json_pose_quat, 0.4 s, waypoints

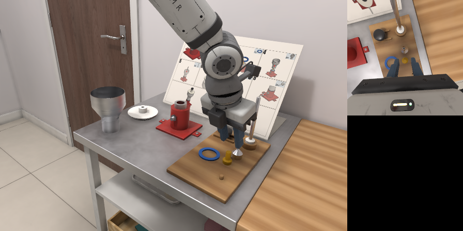R 721 47 935, 32 16 -93, 46 -89 1, 32. Camera 455 -395 1241, 24 86 -45, 97 -25 3
{"arm": {"position": [0.721, 0.047, 0.935], "rotation": [0.040, -0.955, -0.233, -0.176], "gripper": 0.032}}

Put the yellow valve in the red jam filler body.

{"arm": {"position": [0.723, 0.049, 0.932], "rotation": [0.042, -0.955, -0.238, -0.175]}}
